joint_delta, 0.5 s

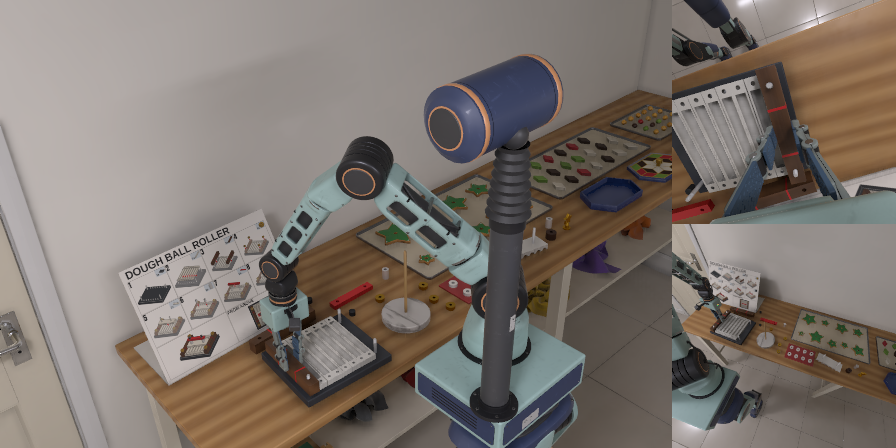R joints -43 39 -14 109 15 33 24, 430 249 68, 1 0 -100, 8 100 0, 27. Torso joints 448. Base. Camera -659 923 1210, 68 -52 -52, -64 -77 -6

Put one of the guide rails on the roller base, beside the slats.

R502505503501502493498510 B500500500
